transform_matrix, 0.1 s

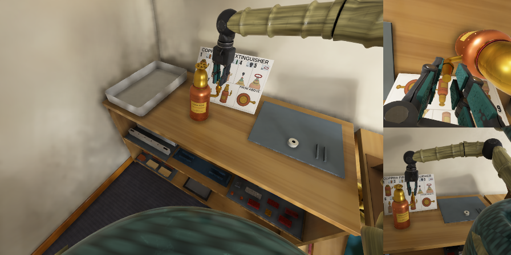R 821 18 243, 0 0 -100, 46 89 0, 24. Camera 128 15 657, 66 13 -74, 20 -98 0
matrix: -0.889 0.458 -0.001 0.821 0.458 0.889 0.002 0.018 0.002 0.002 -1.000 0.243; gripper: 0.024

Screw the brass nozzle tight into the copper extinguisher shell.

matrix: -0.938 0.346 -0.001 0.820 0.346 0.938 0.003 0.017 0.002 0.002 -1.000 0.243; gripper: 0.000
